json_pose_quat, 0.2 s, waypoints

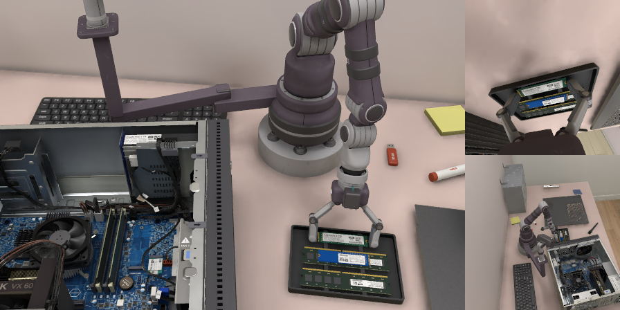R 244 1 11, 29 -9 -95, 30 95 1, 84. Camera 699 -255 649, -73 12 -67, 17 98 -1
{"arm": {"position": [0.244, 0.001, 0.011], "rotation": [0.154, 0.150, 0.976, -0.021], "gripper": 0.084}}

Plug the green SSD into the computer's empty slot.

{"arm": {"position": [0.245, 0.001, 0.010], "rotation": [0.154, 0.150, 0.976, -0.025], "gripper": 0.076}}
